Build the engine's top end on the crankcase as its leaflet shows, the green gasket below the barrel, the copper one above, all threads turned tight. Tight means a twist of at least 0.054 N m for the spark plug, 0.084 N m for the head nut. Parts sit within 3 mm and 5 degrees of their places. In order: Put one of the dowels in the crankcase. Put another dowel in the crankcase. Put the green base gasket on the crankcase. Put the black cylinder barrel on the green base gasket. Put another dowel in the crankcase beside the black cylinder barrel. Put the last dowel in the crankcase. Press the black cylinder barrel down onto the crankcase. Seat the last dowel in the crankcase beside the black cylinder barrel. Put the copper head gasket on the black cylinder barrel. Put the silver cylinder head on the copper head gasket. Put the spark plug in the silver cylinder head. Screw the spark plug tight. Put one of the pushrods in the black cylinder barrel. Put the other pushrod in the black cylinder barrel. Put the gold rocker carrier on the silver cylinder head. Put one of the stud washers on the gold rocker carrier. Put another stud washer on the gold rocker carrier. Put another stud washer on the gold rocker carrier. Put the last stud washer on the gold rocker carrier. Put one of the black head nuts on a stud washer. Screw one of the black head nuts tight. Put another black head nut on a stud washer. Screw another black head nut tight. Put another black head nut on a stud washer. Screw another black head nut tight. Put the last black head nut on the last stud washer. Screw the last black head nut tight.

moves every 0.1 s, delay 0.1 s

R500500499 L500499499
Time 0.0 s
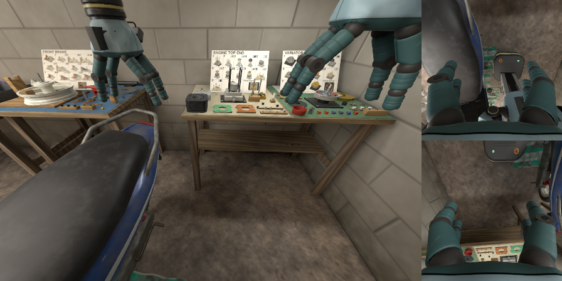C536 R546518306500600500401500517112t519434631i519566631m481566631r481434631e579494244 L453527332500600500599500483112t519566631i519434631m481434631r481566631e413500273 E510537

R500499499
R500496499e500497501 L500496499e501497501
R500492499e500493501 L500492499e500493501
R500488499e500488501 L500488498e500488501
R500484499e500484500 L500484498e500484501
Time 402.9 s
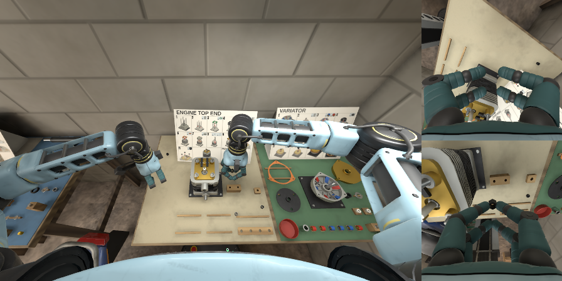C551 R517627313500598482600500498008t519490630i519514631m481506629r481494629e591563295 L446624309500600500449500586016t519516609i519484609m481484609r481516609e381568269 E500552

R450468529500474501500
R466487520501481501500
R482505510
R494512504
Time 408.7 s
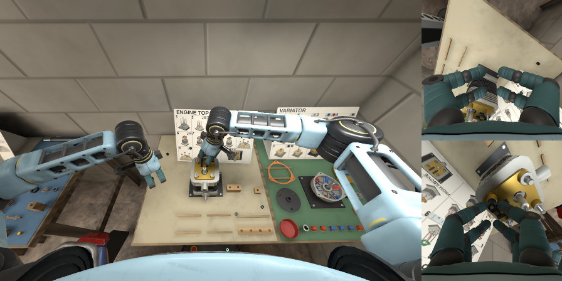C551 R496625329486599509449500414017t518485631i519518631m481510629r481490630e577564301 L446624309500600500449500586016t519516609i519484609m481484609r481516609e381568269 E500552

R501499488500421500500m500505501r500495501
R503499489500421501500m500505501r500495501
R505499489500421501500m500504501r500496501
R507499491500422501500t500499501m500503501r500497501
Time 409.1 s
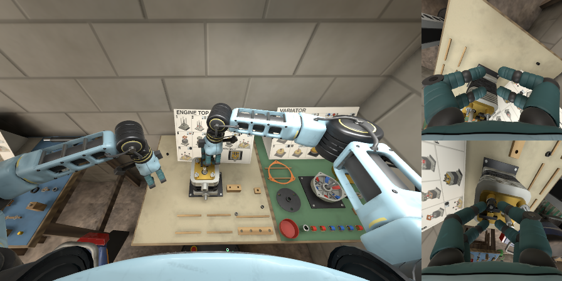C551 R496625326485599494535500406017t518484631i519517631m481514630r481486630e576563302 L446624309500600500449500586016t519516609i519484609m481484609r481516609e381568269 E500552

R509500493500422500500
R511500494500421500500
R511499496500421500500t500505500i500494500m500496501r500504501
R512499499500421500500m500496500r500505500
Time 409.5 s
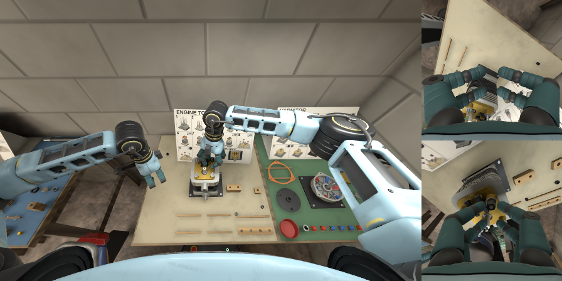C551 R498625323495599484595500469018t518483631i519517631m481516631r481484631e572562303 L446624309500600500449500586016t519516609i519484609m481484609r481516609e381568269 E500552

R508499500500448500500t500506500i500494500m500495500r500505500
R502500499500496500500t500502499i500498499m500498499r500502499
R496500498500540500500t500506497i500491496m500492497r500508497
R493500498500566500500t500510495i500484492m500486493r500514493e509502498
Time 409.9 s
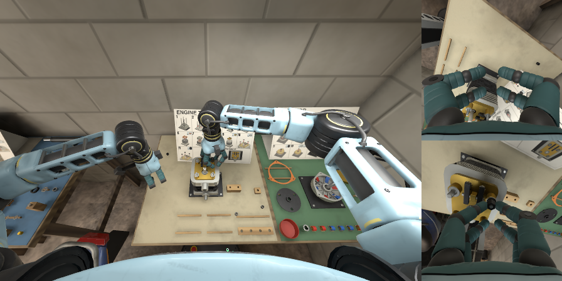C551 R501625323505599484595500530010t518487632i519513632m481512631r481488631e569561303 L446624309500600500449500586016t519516609i519484609m481484609r481516609e381568269 E500552

R491500500500575501500t500513494i500480490m500483492r500517491
R491499503500578501500i500482491r500513493
R492499505500578500500t500513494i500481491
R494499507500579500500
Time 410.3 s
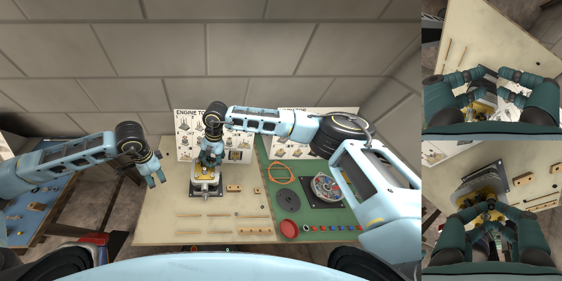C551 R498625323492599485589500454008t518488630i519511631m481506628r481495628e573562302 L446624309500600500449500586016t519516609i519484609m481484609r481516609e381568269 E500552

R496499508500578500500
R498499509500579501500t501512495
R500499510500578501500
R503499510500579501500
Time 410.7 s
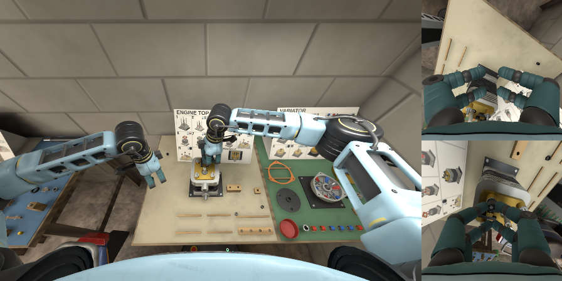C551 R496625326484599497520500402007t518488630i519512631m481506628r481495628e576563302 L446624309500600500449500586016t519516609i519484609m481484609r481516609e381568269 E500552

R505499509500578500500
R508499508500579500500
R509499507500579500500
R511499505500579500500
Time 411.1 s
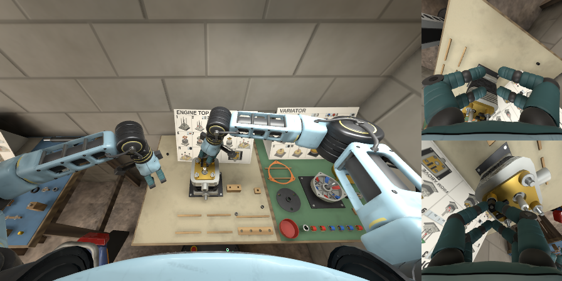C551 R497625330487599511436500423007t519488630i519512631m481506628r481495628e577564301 L446624309500600500449500586016t519516609i519484609m481484609r481516609e381568269 E500552

Rt500506498i500490496m500494497r500506497
R502499499501506500500t500499500i500499500m500499500r500499500
R497499497501464500500t500498500i500502500m500502500r500498500
R494499495500439500500t500496500i500503500m500504500r500497500e506492500
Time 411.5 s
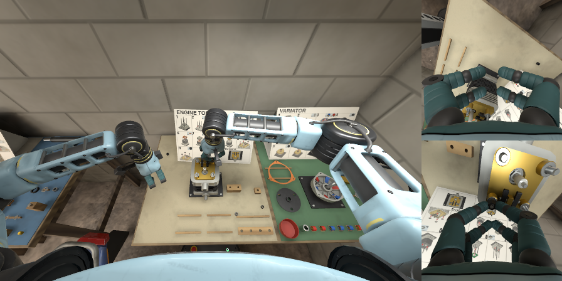C551 R499625332496599516403500476009t519488631i519513631m481506628r481494628e575565301 L446624309500600500449500586016t519516609i519484609m481484609r481516609e381568269 E500552

R494499493500430500500
R495499491500427500500t500498500
R496499490500426501500t500501500i500500499r500499500
R498500489500426501500t500501500
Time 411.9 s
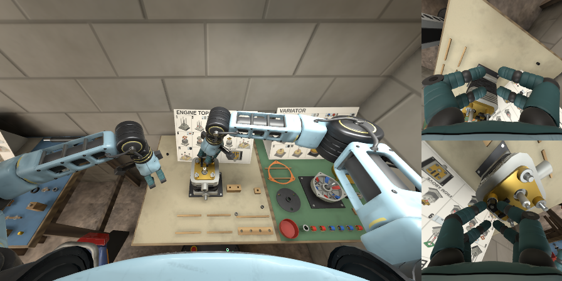C551 R496625330486599509444500417016t519484631i519516632m481510628r481491628e576563301 L446624309500600500449500586016t519516609i519484609m481484609r481516609e381568269 E500552

R500500489500426501500t499500500i500501500m500503501r500496501
R502500489500426500500t500499500m500505502r500494502
R504499489500426500500t500498500m500506502r500494502
R506499490500426500500i500501500m500505502r500495502
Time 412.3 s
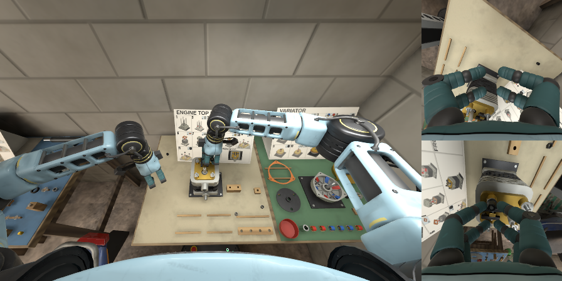C551 R496625326484599496524500403015t518485631i519516631m481512629r481488629e576563302 L446624309500600500449500586016t519516609i519484609m481484609r481516609e381568269 E500552

R507499491500426501500
R509499493500427501500r500498501
R510499496500427501500t500504501i500495500m500496501r500504501
R511499497500426500500r500504500
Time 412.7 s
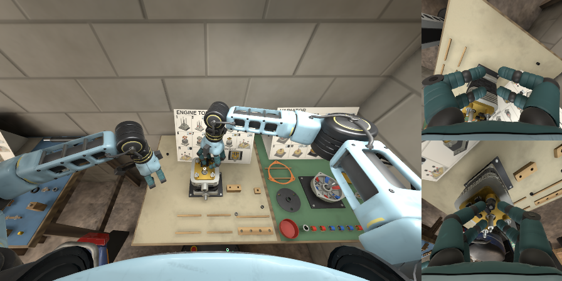C551 R498625323492599485589500454018t519483631i519517631m481516631r481484631e573562302 L446624309500600500449500586016t519516609i519484609m481484609r481516609e381568269 E500552

R509499499500439500500i500495500m500495500r500505500
R506500499500461500500t500501499i500499499m500499499r500502499
Rt500505498i500492497m500493497r500508497
Rt500510495i500485493m500486493r500514493
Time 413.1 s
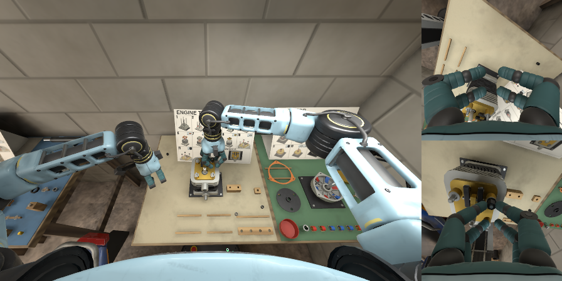C551 R501625323504598483597500522011t519486632i519513631m481512631r481488631e569561303 L446624309500600500449500586016t519516609i519484609m481484609r481516609e381568269 E500552

Rt500513494i500481491m500482491r500517491
R501499499m500486493r500513493
R501499499501504500500r500512494
R498499498501523500500
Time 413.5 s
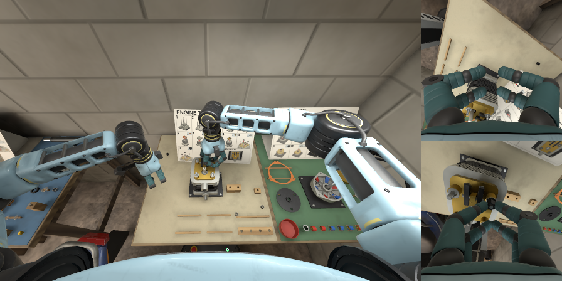C551 R501625323505598483596500528008t519488630i519511630m481506628r481495628e569561303 L446624309500600500449500586016t519516609i519484609m481484609r481516609e381568269 E500552

R495499499501546500500
R493499500500563500500
R492499501500570501500
R492499503500573501500
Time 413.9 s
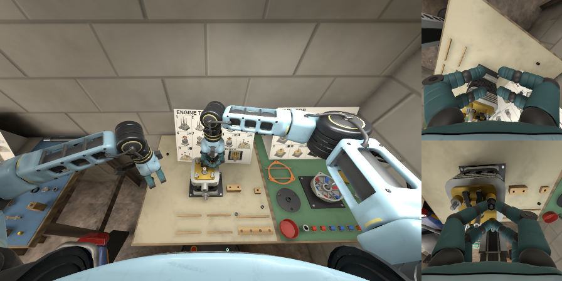C551 R499625323498599483599500488008t519488630i519511630m481506628r481495628e571562303 L446624309500600500449500586016t519516609i519484609m481484609r481516609e381568269 E500552

R493499505500573501500e512500497
R495499507500574500500
R497499508499574500500
R498499509500574500500
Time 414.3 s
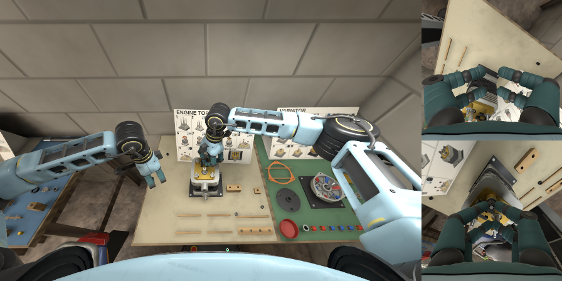C551 R496626325486599491558500418008t519488630i519511630m481506628r481495628e575563302 L446624309500600500449500586016t519516609i519484609m481484609r481516609e381568269 E500552

R501499509500574501500
R503499509500574501500
R505499509500573501500
R507499508500573500500
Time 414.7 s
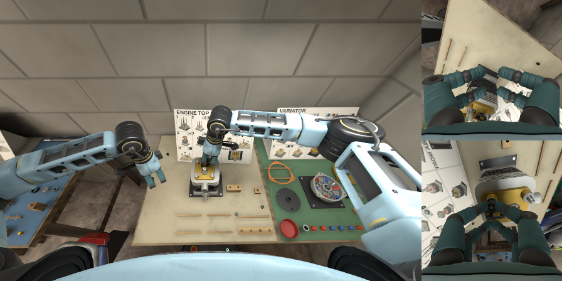C551 R496626328483599504478500403008t519488630i519512630m481506628r481495628e577563301 L446624309500600500449500586016t519516609i519484609m481484609r481516609e381568269 E500552

R508499506500573500500
R510499505500574500500
R510499503500566500500t500508497i500485494m500491496r500509496e491502502
R505499501500526500500t500503499i500495498m500497499r500503499
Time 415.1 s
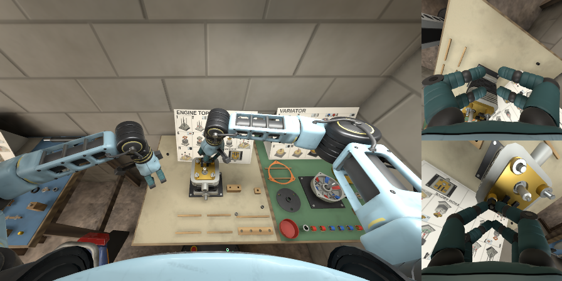C551 R498626331492599515413500451008t519488630i519512630m481506628r481495628e576565301 L446624309500600500449500586016t519516609i519484609m481484609r481516609e381568269 E500552

R499499498500479500500t500499500i500501500m500501500r500499500
R495499495500444500500t500497500i500503500m500503500r500497500
R493499493501428500500
R494499491501423500500
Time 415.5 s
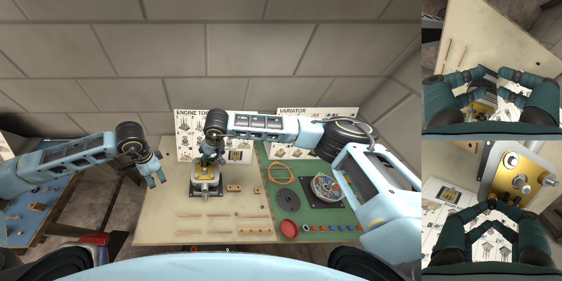C551 R498626331492599514412500453012t519487630i519515631m481508629r481493629e576564301 L446624309500600500449500586016t519516609i519484609m481484609r481516609e381568269 E500552

R495499490500422500500
R498499489500422500500t500501500
R499499489500422501500t500499500i500501500m500504501r500496501
R502499488500422501500t500499501m500506502r500494502
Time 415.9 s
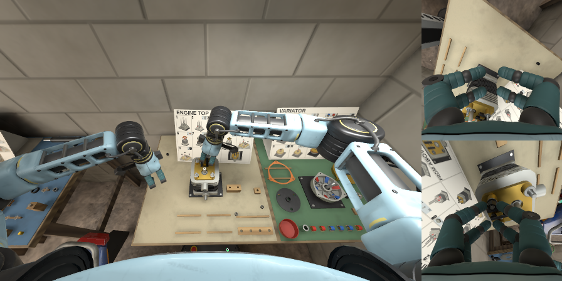C551 R496626328484599503480500402014t519485630i519515631m481509628r481491628e576563301 L446624309500600500449500586016t519516609i519484609m481484609r481516609e381568269 E500552

R504499489500421501500t500498501m500506502r500494502
R507500490500421500500r500495502
R508500491500421500500m500503501
R510500493500421500500i500501500r500497501
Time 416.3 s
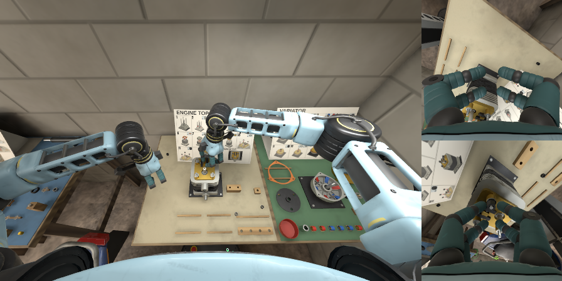C551 R497626325487599489564500423016t519484631i519516631m481514630r481486630e574563302 L446624309500600500449500586016t519516609i519484609m481484609r481516609e381568269 E500552

R510499495500422500500t500505500i500496500m500497500r500504500
R511499498500422500500m500496500r500504500
R510499500500430500500t500503500
R506500499500471500500t500498499i500495500m500496500r500504500
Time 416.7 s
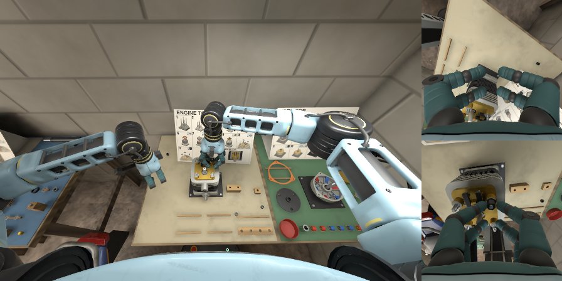C551 R500626323500599483600500502012t519486631i519515631m481514631r481487631e570561303 L446624309500600500449500586016t519516609i519484609m481484609r481516609e381568269 E500552

R499499498500519500500t500504499i500496499m500497499r500503499
R494499498500555500500t500509497i500489496m500491496r500510496
R492499499500571500500t500514495i500483491m500485492r500515492
R491500502500577501500t500513494i500482490m500485492r500515492e513502497
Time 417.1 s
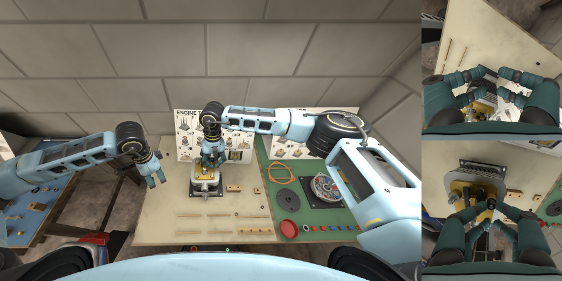C551 R500626323501599483600500506010t519487631i519512631m481509630r481491630e570561303 L446624309500600500449500586016t519516609i519484609m481484609r481516609e381568269 E500552

R492499504500578501500t500514494i500481491m500488494
R493499506500579501500r500512494
R495499507500579501500t500513495
R497499509500579500500
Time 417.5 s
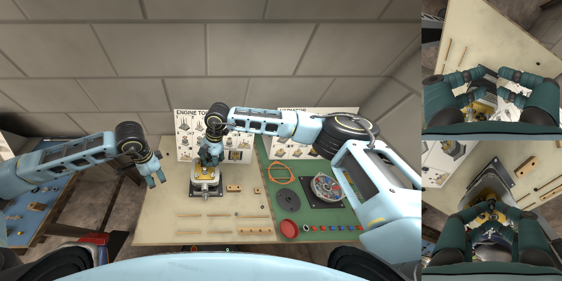C551 R497626324488599489569500427008t519488630i519512631m481506628r481495628e574562302 L446624309500600500449500586016t519516609i519484609m481484609r481516609e381568269 E500552

R499499509500578500500
R502499509500578501500
R504499509500578501500
R506499508500579501500
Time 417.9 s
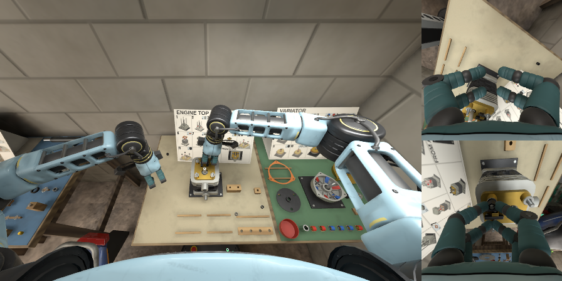C551 R496626328484599503486500401008t519489631i519512631m481506628r481495628e577562301 L446624309500600500449500586016t519516609i519484609m481484609r481516609e381568269 E500552

R508499507500579500500
R510500505500579500500
R510499503500571500500t500509496i500485493m500491496r500509496
R505499501500531500500t500503499i500495498m500497499r500503499e497499501
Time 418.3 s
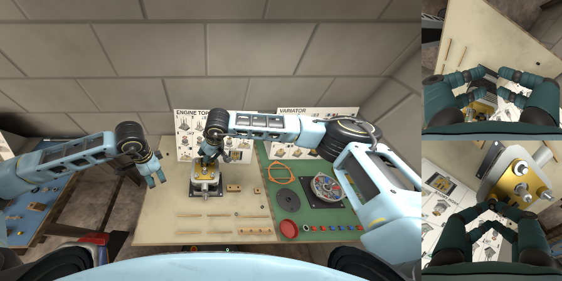C551 R498626331492599514414500449007t519489631i519513631m481506628r481495628e576564301 L446624309500600500449500586016t519516609i519484609m481484609r481516609e381568269 E500552

R499499498500484500500t500499500i500501500m500501500r500499500
R495499496501449500500t500497500i500503500m500503500r500497500
R493499494500433501500t500496500i500504500m500503500r500496500
R494500492500428501500
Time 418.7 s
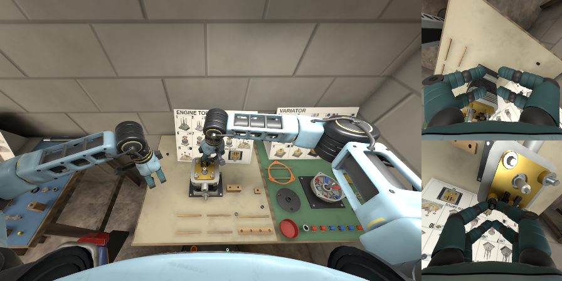C551 R498626331493599515411500455011t519487631i519515631m481508628r481493629e575563302 L446624309500600500449500586016t519516609i519484609m481484609r481516609e381568269 E500552

R495500491500427501500m500502500
R497500490501426500500t500499500i500500499m500503501r500497501
R499499489501426500500t500499500i500499500m500505502r500495502
R501499489500426500500m500505502r500494502
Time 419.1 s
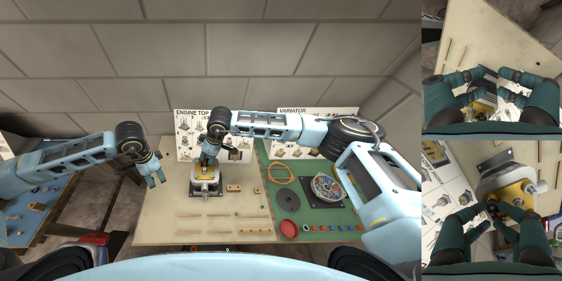C551 R496626328484599505472500404017t519484631i519517631m481510629r481490629e577563301 L446624309500600500449500586016t519516609i519484609m481484609r481516609e381568269 E500552

R503499489500426501500i500500501m500505501
R505499490500426501500m500503501r500496501
R507499491500426501500m500502501
R508499493500427500500
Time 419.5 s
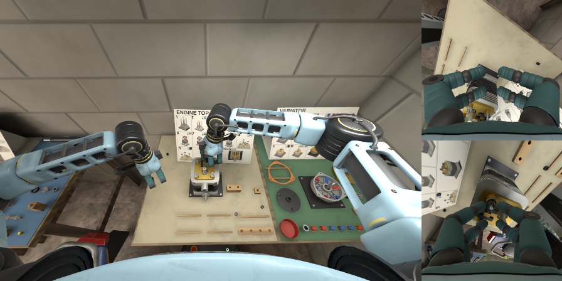C551 R496626325486599491553500415017t519483631i519517631m481516630r481485631e575562302 L446624309500600500449500586016t519516609i519484609m481484609r481516609e381568269 E500552

R509499494500427500500t500504500i500494499m500496500r500504500
R510499496500426500500i500493499
R511500498500430500500t500504500m500495500
R508500499500449500500t500499500i500499500m500496500r500504500
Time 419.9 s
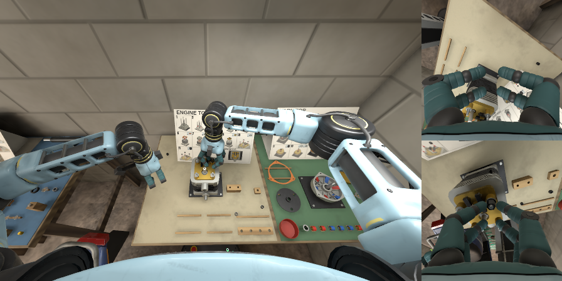C551 R499625323497599483599500483013t519485631i519514631m481514631r481486631e571561303 L446624309500600500449500586016t519516609i519484609m481484609r481516609e381568269 E500552

R505500499t500504498i500493497m500495498r500505498
Rt500509496i500486494m500489495r500512495
Rt500513494i500480490m500484491r500516491
Rt500512495m500487493r500514493
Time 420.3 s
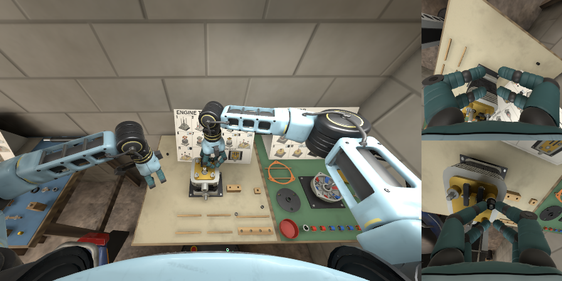C551 R501626323505598483596500527009t519487630i519512631m481508629r481491629e569561304 L446624309500600500449500586016t519516609i519484609m481484609r481516609e381568269 E500552

Rt500512495m500489494
R499499498500512500500
R496499498500535500500
R493499499500555500500
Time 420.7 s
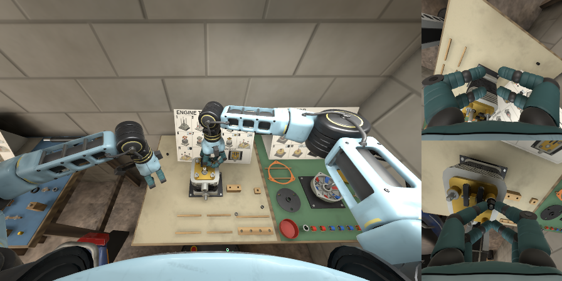C551 R501626323504598483598500521008t519487630i519511630m481506628r481494628e569561303 L446624308500600500449500586016t519516609i519484609m481484609r481516609e381568269 E500552

R492499500501567500500e510501498
R492499502500572500500
R493499504500573500500
R494499506500574501500
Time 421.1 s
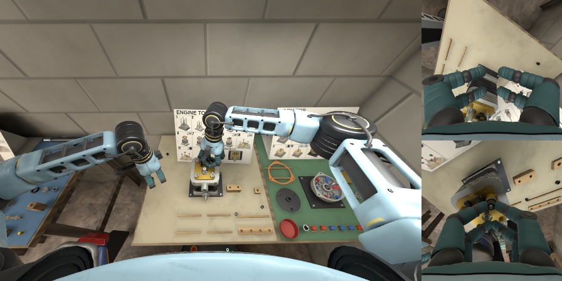C551 R498626323492599485586500449008t519487630i519511631m481506628r481494628e572561303 L446624309500600500449500586016t519516609i519484609m481484609r481516609e381568269 E500552

R496499508500574501500
R497499509500574501500
R499499510500574500500
R501499510500573500500
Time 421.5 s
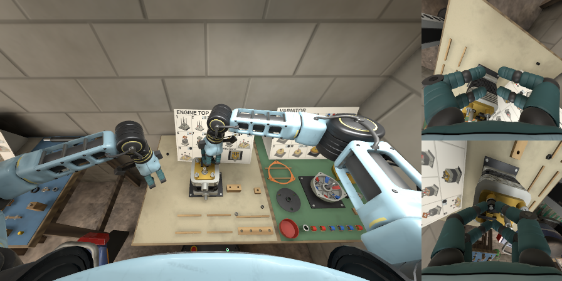C551 R495626326483599497519500402008t518488630i519511631m481506628r481494628e576562302 L446624309500600500449500586016t519516609i519484609m481484609r481516609e381568269 E500552

R504499509500573500500
R506499508500574500500
R508499507500574500500
R509499506500574500500
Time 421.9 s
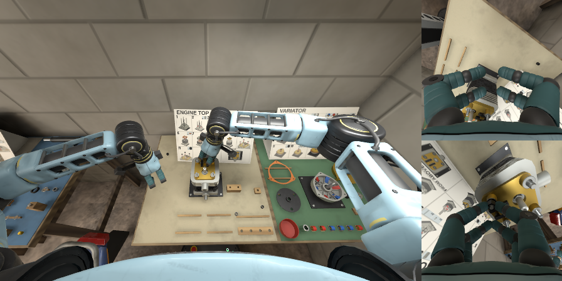C551 R496626330487599510440500420008t518488630i519512631m481506628r481494628e577563301 L446624309500600500449500586016t519516609i519484609m481484609r481516609e381568269 E500552

R511499504500574500500e491502502
R508499502501548500500t500505498i500490496m500494497r500506497
R502499499501502500500t500499500i500499500m500501500r500501500
R496499497500459500500t500498500i500502500m500502500r500498500
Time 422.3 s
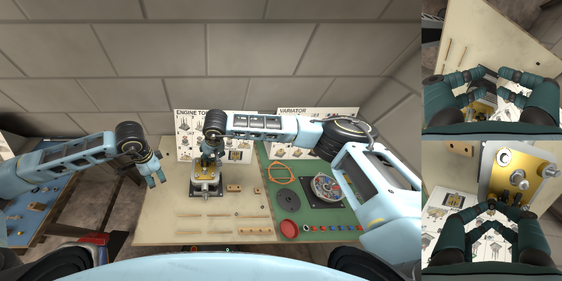C551 R499626332496599516403500478008t518488630i519512631m481506628r481494628e575564302 L446624309500600500449500586016t519516609i519484609m481484609r481516609e381568269 E500552

R494499494500434500500t500497500i500503500m500503500r500497500
R494499492500425500500
R495499490500422501500i500500499m500501500
R496499489500421501500t500501500
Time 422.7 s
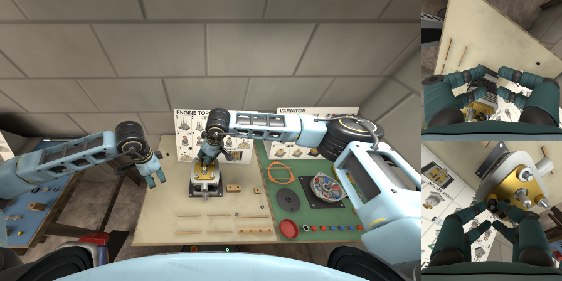C551 R496626330487599510440500420015t519485630i519516631m481509628r481492628e576563302 L446624309500600500449500586016t519516609i519484609m481484609r481516609e381568269 E500552

R498499489500421501500t500501500i500500499m500502500r500498500
R501499489501421501500t500499501i500501501m500505502r500495502
R503499489501422500500m500506502r500494502
R505499489500422500500i500501501
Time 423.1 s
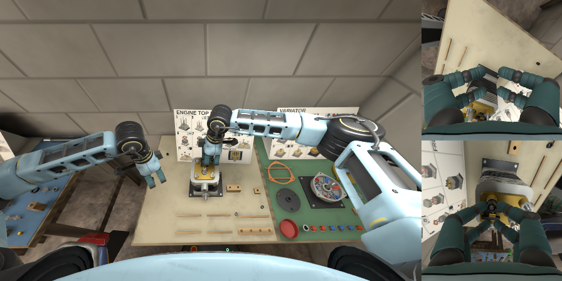C551 R496626326484599496525500403015t519485630i519516631m481511629r481489629e576562302 L446624309500600500449500586016t519516609i519484609m481484609r481516609e381568269 E500552

R507499490500421500500t500499500i500501500m500504501r500496501
R509500492500421500500t500499500m500503501r500497501
R511500495500421501500
R511500497500422500500t500504500i500495500m500497501r500503501
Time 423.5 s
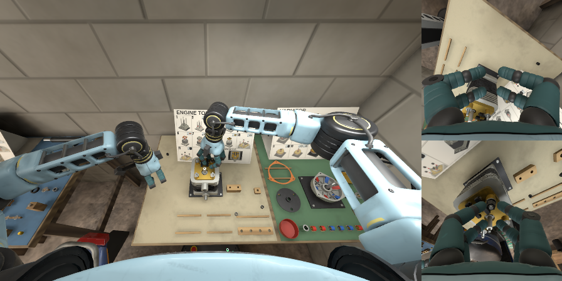C551 R498626323493599485591500459017t519484631i519517631m481516630r481484630e573562303 L446624309500600500449500586016t519516609i519484609m481484609r481516609e381568269 E500552

R512499499500422500500
R508499499500448500500i500495500m500496500
R502499499500496500500t500499500i500496500m500495500r500505500
R496500498500540500500t500504498i500493497m500494497r500506497
